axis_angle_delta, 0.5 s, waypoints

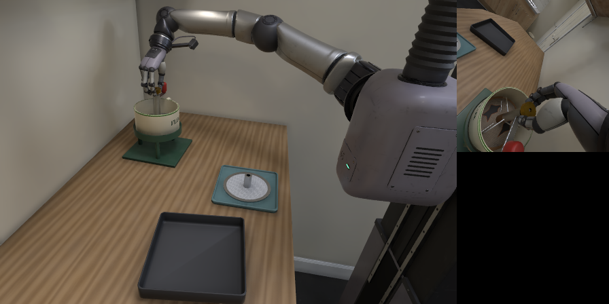R 589 -304 1063, 0 0 -100, 31 95 0, 23, tips 13 21 105, 20 56 106, 5 56 105, -9 36 47. Base. Camera 326 477 1359, 4 -85 -52, -99 -9 7

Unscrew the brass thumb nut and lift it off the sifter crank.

position: -0.2 0.0 0.0; rotation: 0.05 0.99 -0.11 0.2; gripper: 0.8; thumb: 0.0 1.1 -0.2; index: -0.1 -0.6 -0.2; middle: 0.0 -0.7 -0.3; ring: 0.0 -0.1 0.1
base: 0.0 0.0 0.0
